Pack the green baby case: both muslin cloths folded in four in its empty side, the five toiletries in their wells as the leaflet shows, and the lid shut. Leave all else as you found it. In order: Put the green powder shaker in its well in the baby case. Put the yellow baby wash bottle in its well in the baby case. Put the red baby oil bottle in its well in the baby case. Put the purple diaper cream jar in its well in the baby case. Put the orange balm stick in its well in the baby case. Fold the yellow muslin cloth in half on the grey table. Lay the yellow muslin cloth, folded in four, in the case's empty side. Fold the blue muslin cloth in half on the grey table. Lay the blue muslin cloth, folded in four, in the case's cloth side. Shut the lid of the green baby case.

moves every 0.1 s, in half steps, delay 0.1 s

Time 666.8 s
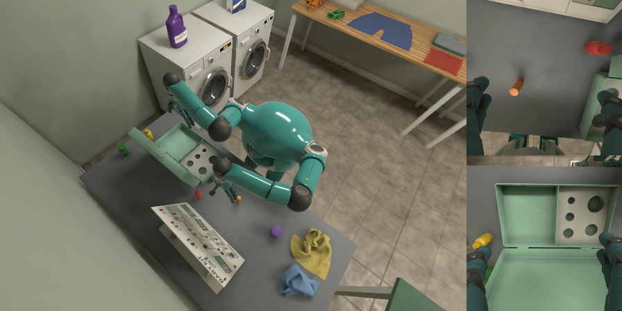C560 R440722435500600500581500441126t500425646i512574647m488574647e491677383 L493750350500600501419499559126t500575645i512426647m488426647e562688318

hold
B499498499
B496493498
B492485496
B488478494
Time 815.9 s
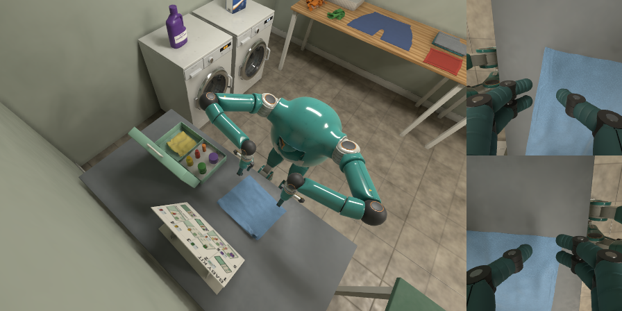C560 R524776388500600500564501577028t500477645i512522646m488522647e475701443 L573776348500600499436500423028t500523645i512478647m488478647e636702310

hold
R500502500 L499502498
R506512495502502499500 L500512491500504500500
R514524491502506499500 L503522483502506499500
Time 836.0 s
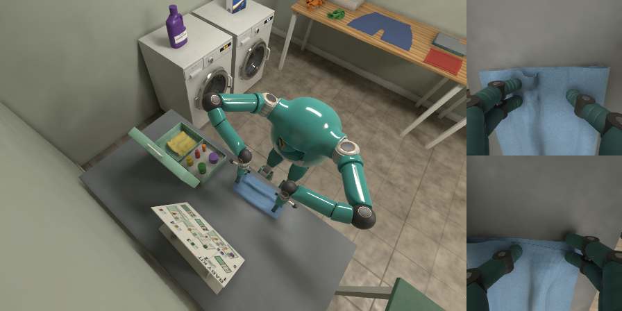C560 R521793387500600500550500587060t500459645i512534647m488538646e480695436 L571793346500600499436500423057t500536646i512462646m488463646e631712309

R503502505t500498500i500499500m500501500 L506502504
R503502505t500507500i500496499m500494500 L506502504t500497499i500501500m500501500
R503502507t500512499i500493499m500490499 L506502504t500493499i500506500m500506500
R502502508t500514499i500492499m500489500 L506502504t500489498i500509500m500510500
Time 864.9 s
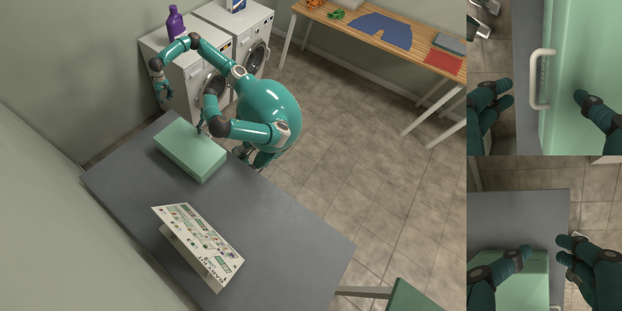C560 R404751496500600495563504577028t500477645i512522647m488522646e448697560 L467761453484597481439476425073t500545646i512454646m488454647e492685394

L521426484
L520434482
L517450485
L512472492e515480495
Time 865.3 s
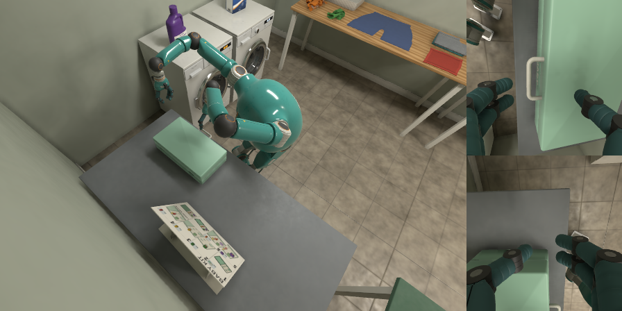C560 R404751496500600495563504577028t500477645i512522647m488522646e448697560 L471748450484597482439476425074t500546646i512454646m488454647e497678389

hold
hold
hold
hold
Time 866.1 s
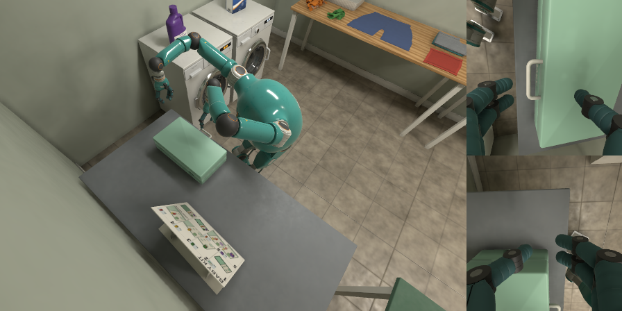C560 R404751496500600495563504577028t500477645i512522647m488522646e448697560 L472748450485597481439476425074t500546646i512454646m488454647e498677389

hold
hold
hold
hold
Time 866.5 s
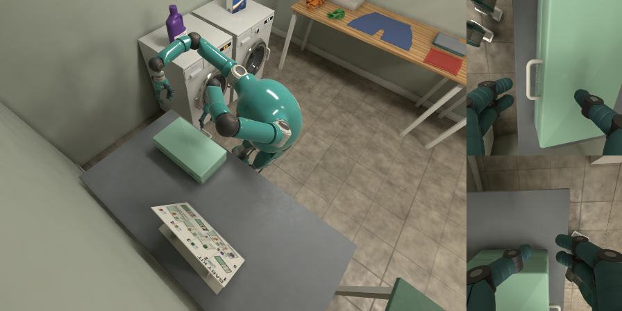C560 R404751496500600495563504577028t500477645i512522647m488522646e448697560 L472748450485597481439476425074t500546646i512454646m488454647e498677389

done
